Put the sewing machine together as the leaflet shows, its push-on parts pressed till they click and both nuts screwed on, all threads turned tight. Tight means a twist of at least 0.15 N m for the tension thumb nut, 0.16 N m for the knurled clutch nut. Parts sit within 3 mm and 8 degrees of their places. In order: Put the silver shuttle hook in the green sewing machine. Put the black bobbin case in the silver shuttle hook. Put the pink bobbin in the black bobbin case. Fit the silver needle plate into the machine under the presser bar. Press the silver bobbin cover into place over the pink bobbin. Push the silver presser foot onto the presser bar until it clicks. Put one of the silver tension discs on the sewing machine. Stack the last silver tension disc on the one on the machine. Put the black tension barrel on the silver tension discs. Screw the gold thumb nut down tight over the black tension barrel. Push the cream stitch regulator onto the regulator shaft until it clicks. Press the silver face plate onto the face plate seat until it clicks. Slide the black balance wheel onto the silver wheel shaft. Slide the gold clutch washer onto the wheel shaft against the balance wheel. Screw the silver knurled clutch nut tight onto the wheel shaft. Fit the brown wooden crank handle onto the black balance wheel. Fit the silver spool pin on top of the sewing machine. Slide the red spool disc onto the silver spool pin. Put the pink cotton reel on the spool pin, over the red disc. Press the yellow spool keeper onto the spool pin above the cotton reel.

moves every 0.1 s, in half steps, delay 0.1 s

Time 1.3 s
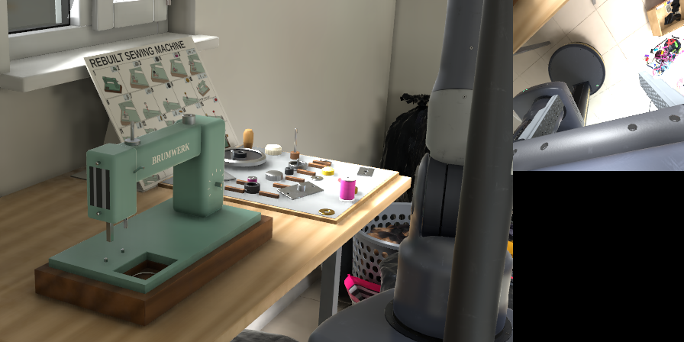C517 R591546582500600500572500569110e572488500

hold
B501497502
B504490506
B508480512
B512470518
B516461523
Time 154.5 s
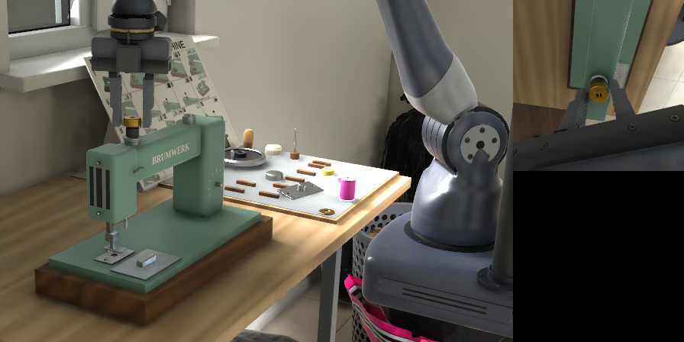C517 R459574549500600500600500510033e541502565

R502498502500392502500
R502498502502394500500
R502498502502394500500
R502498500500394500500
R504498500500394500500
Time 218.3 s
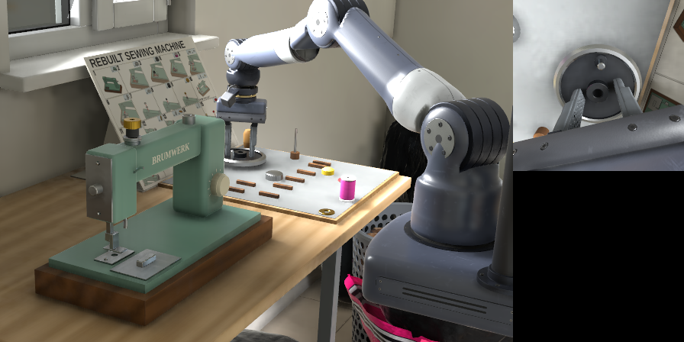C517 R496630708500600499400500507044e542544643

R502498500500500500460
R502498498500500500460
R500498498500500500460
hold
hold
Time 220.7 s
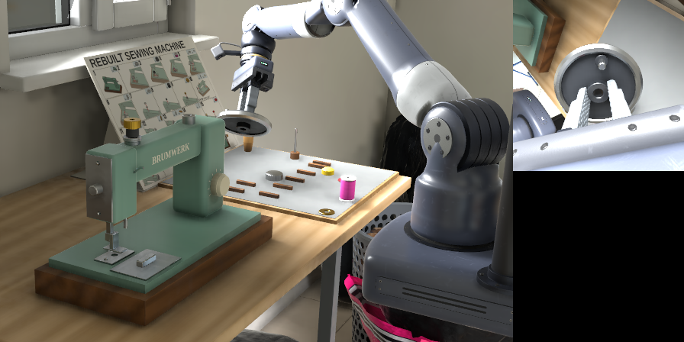C517 R499602675488580441464552577028e549532641

R505480439458544471500
R503482438458542471500
R501484440457540469500
R501484440457538465500
R501484440457534465500
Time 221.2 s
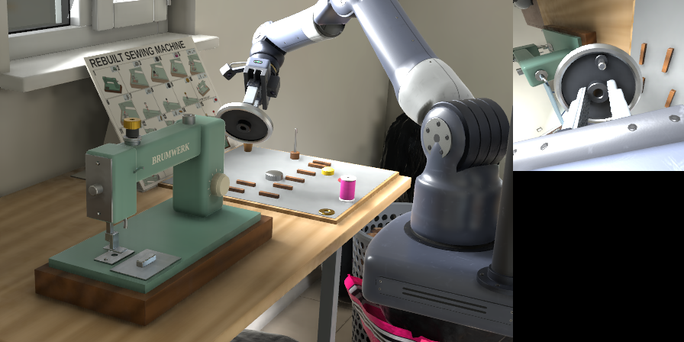C517 R499598660479561423507579561028e552528639

R499484438455532465500
R497484438453532464500
R497484438453530462500
R497484436453526460500
R495484434453524462500
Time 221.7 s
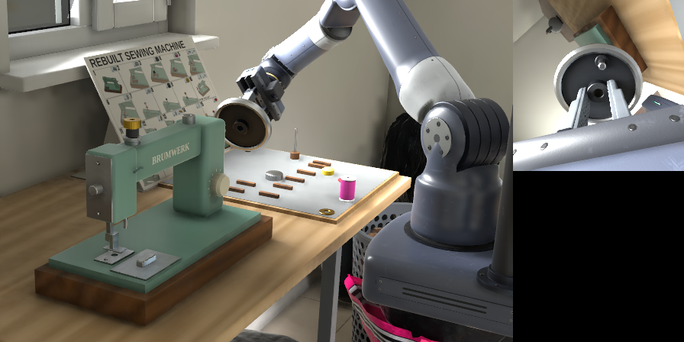C517 R498595643468533411553584512028e552525637

R490484431451522460500
R490484431451520462500
R489484433455516463500
R487486437459512467500
R488488453470508476500
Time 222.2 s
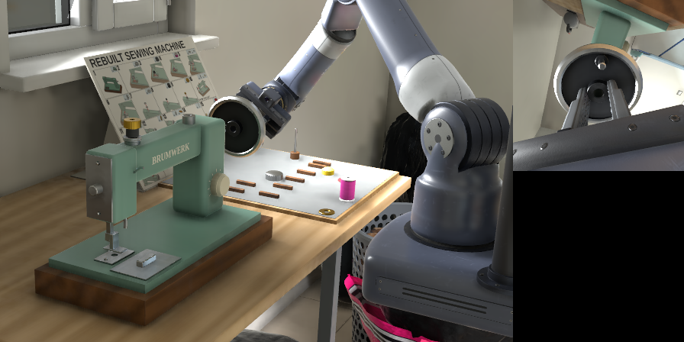C517 R496592627459510409576558472028e551522633

R492492471481504487500
R497494486490502495500
hold
hold
R502496498
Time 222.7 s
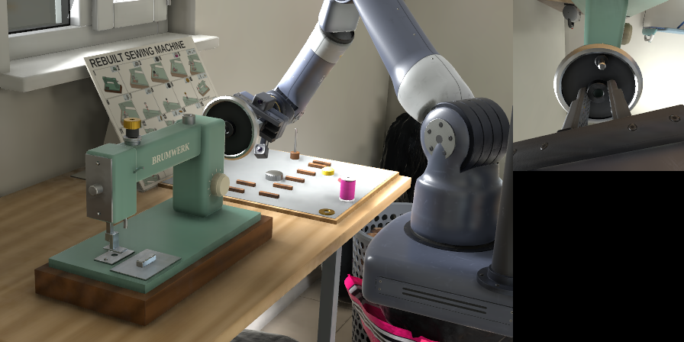C517 R493590618455500411582539459028e549521631

hold
R502496496
R502496494
R501494490
R499494488
R499496488
R497496488
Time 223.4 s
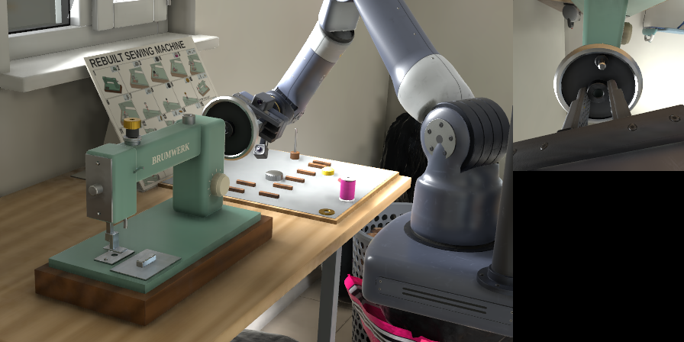C517 R493590616455500411582539459028e548521630

R497496490
R497496490
R497496490
R497496488
R497496488
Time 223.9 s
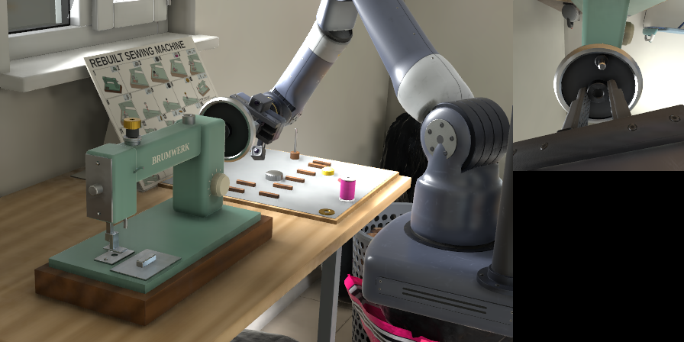C517 R492590614455500411582539459028e547520629

R497496488
R497496488498500500500
R497496488
R497496490
R497496490
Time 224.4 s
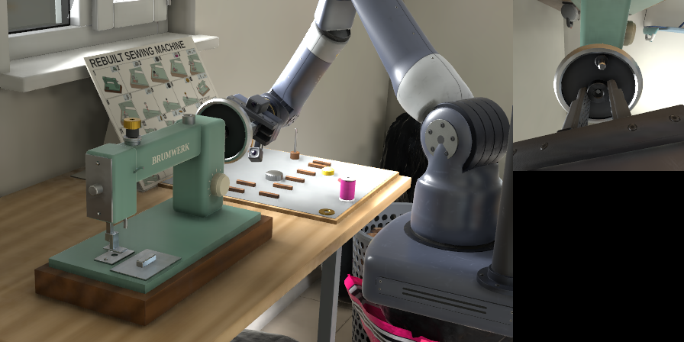C517 R490590611455500411583538458028e546520628

R497496488
R497496488
R497496490
R497496490
R497496490
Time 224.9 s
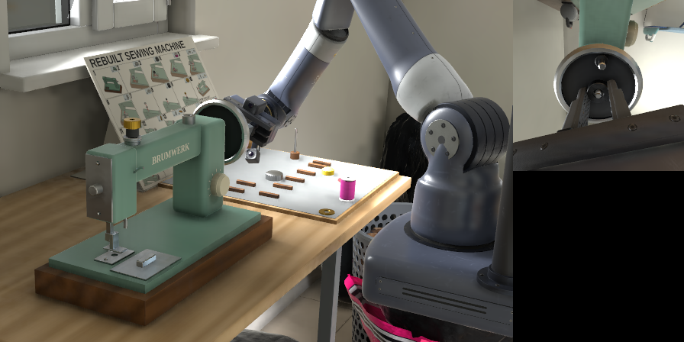C517 R489590608455500411583538459028e545519626

R499496490
R499496492
R500496494
R500496494
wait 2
R502496498
hold
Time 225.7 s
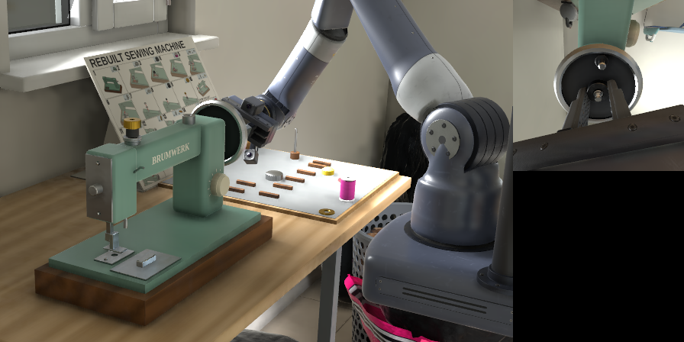C517 R488590606455500411583538459028e545519625

hold
hold
R502496498
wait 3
R502498498500500500511
hold
hold
R502500500
hold
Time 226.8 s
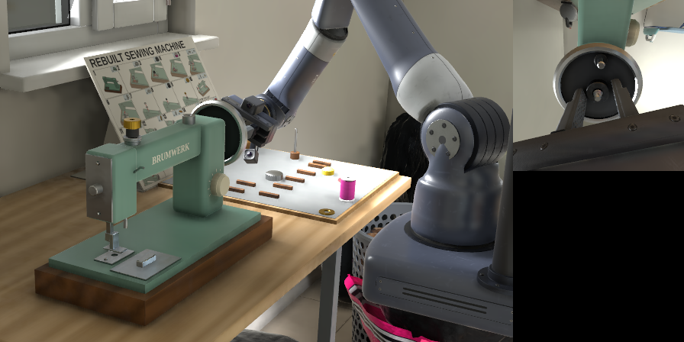C517 R488590606455500411583538459039e545519625

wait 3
R502500500
hold
hold
R502498502
R504498504
R509500509502500500500
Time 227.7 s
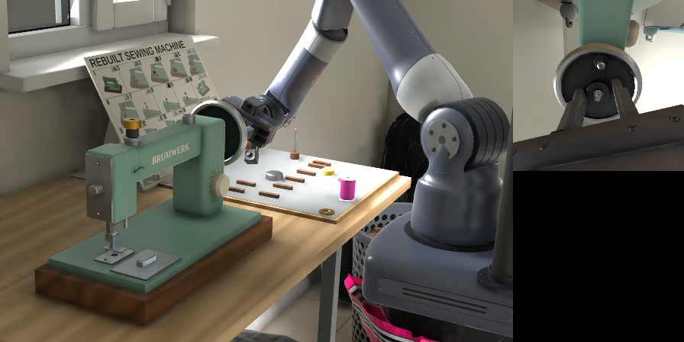C517 R488590607455500411583538459039e545519626

R520502524510496499500
R533506537518494499503
R550514542532490495500
R563522541544486493503
R573526534552482492500
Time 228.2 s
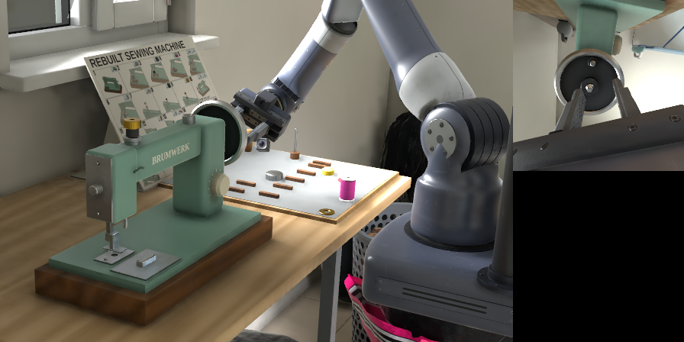C517 R497593615461518410586543471043e550517627

R574528528557480491500
R574530522559480491500
R574534518559480491503
R574536516559480491500
R571538514559480491500
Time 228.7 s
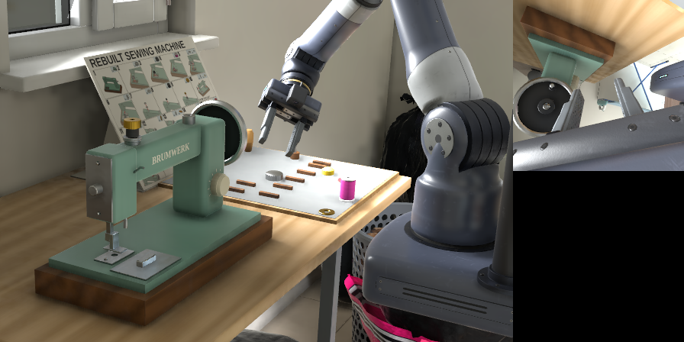C517 R514600622476560424590543505046e561505618

R569542513559480489500
R565546511559480489500
R561554509559480491500
R557560510557482491500
R547560508552484492500
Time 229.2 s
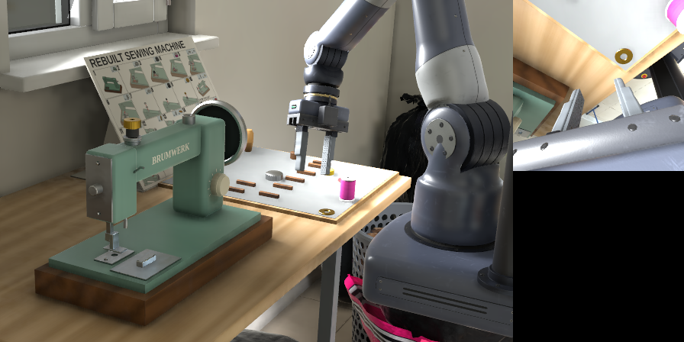C517 R534615626494595470588519543046e569495602

R535556507544486493500
R522542504530490494500
R512528503518494497500
R504514502
hold
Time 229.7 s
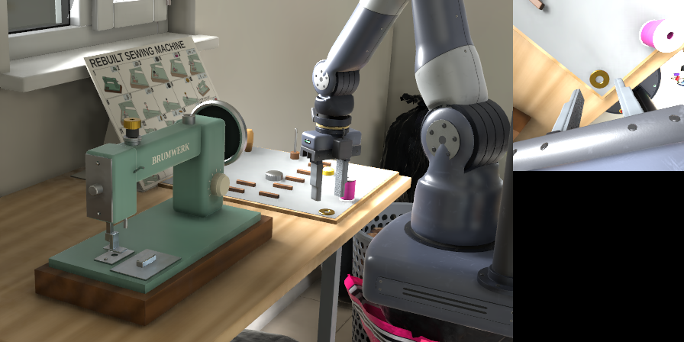C517 R541627628500600499584501554046e568494599

hold
hold
R502508502502500500500
R502520502
R502528502
R502530502
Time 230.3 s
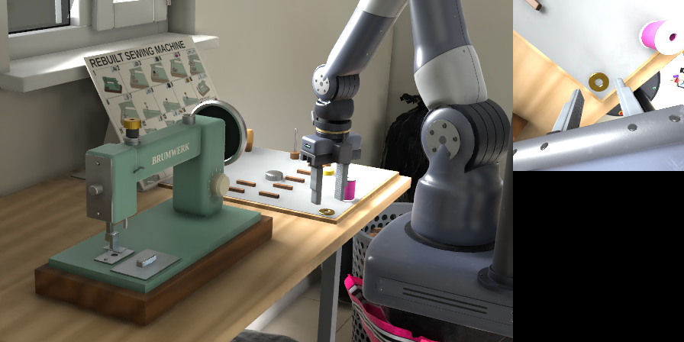C517 R541629628500600500584500554046e566495601

R502522500
R500514500
hold
hold
hold
